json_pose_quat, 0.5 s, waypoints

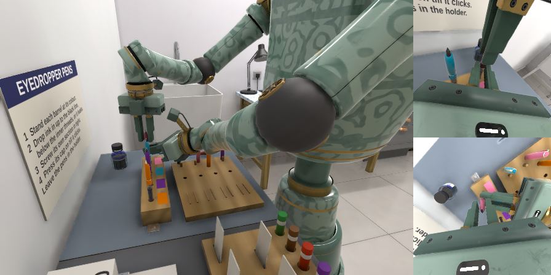R 472 -119 120, 0 0 -100, -93 36 0, 17. L 466 -114 82, 76 -56 -34, -59 -81 1, 11. Base. Camera 451 496 367, -23 -89 -39, -97 25 0
{"right": {"position": [0.472, -0.119, 0.120], "rotation": [0.002, 0.567, -0.824, 0.001], "gripper": 0.017}, "left": {"position": [0.466, -0.114, 0.082], "rotation": [0.182, 0.779, -0.250, 0.546], "gripper": 0.011}, "base": [0.000, 0.000, 0.000]}

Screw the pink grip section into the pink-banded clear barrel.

{"right": {"position": [0.472, -0.120, 0.119], "rotation": [0.002, 0.270, -0.963, 0.000], "gripper": 0.000}, "left": {"position": [0.467, -0.114, 0.080], "rotation": [0.181, 0.780, -0.249, 0.545], "gripper": 0.000}}
